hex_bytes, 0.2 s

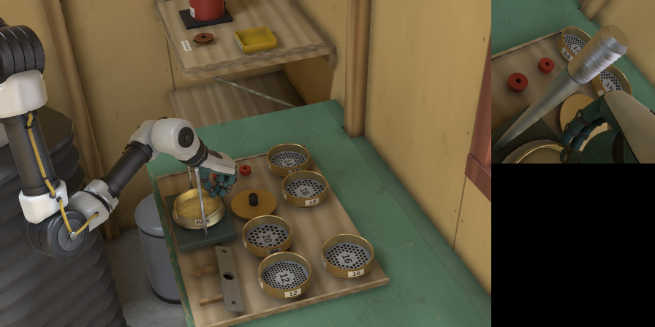R -134 949 1167, -7 100 -4, 86 8 51, 2, tips 15 37 124, 24 54 125, 6 55 125, -10 43 56, -22 42 51. Base. Camera 1820, -4 60 80, 100 7 0

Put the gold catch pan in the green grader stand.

7F27E06A47F78068C5D398007CD8067FF82C8007FF8268078027F181B8017DF835800800800
